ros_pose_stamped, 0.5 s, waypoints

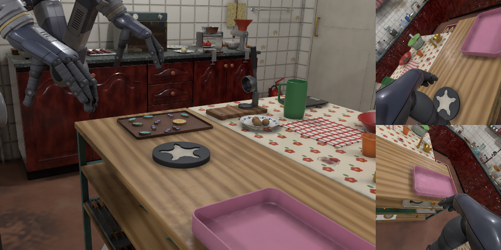R 353 -347 320, 0 0 -100, 100 0 0, 96, tips 15 -12 123, 21 106 124, 4 106 125, -13 107 122, -28 104 102. L 427 41 332, 0 0 -100, -100 0 0, 96, tips 15 12 123, 21 -106 124, 4 -106 125, -13 -107 122, -28 -104 102. Base. Camera 614 -996 497, -4 95 -31, 100 5 2
right_pose: {position: {x: 0.3534, y: -0.3473, z: 0.3201}, orientation: {x: -0.707, y: -0.707, z: 0.000, w: 0.003}}
right_gripper: {position: 0.0960}
right_thumb: {thumb_x: 0.0149, thumb_y: -0.0120, thumb_z: 0.1231}
right_index: {index_x: 0.0211, index_y: 0.1056, index_z: 0.1242}
right_middle: {middle_x: 0.0039, middle_y: 0.1063, middle_z: 0.1253}
right_ring: {ring_x: -0.0125, ring_y: 0.1067, ring_z: 0.1216}
right_little: {little_x: -0.0282, little_y: 0.1043, little_z: 0.1022}
left_pose: {position: {x: 0.4270, y: 0.0407, z: 0.3319}, orientation: {x: 0.707, y: -0.707, z: -0.003, w: 0.000}}
left_gripper: {position: 0.0960}
left_thumb: {thumb_x: 0.0150, thumb_y: 0.0120, thumb_z: 0.1231}
left_index: {index_x: 0.0211, index_y: -0.1057, index_z: 0.1242}
left_middle: {middle_x: 0.0040, middle_y: -0.1062, middle_z: 0.1253}
left_ring: {ring_x: -0.0126, ring_y: -0.1069, ring_z: 0.1215}
left_little: {little_x: -0.0282, little_y: -0.1044, little_z: 0.1022}
base: {forward: 0.0000, left: 0.0000, turn_left: 0.000}

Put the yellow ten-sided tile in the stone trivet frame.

right_pose: {position: {x: 0.3510, y: -0.3456, z: 0.3214}, orientation: {x: -0.707, y: -0.707, z: 0.000, w: 0.001}}
left_pose: {position: {x: 0.4246, y: 0.0425, z: 0.3329}, orientation: {x: 0.707, y: -0.707, z: -0.001, w: 0.000}}
base: {forward: 0.0135, left: -0.0054, turn_left: -0.036}
